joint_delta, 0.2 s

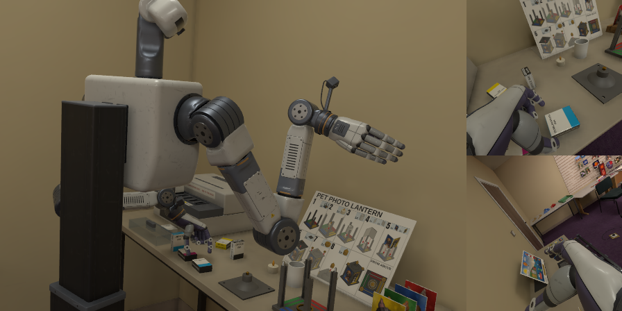R joints 28 13 17 141 120 105 -94, 368 -523 524, 66 -66 -36, -71 -71 0, 96, tips 15 -12 123, 21 106 124, 4 106 125, -13 107 122, -28 104 102. L joints -7 24 -20 107 43 -53 3, 402 104 54, -17 -39 -91, -92 38 1, 44, tips 15 -6 124, 15 -87 126, 6 -43 74, -10 -40 66, -21 -39 59. Torso joints 850. Base. Camera -704 -888 632, 78 61 -15, 63 -78 7

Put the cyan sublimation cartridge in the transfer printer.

L495488490463501537480494t500495500i500503500m500500499r500500500l500500500
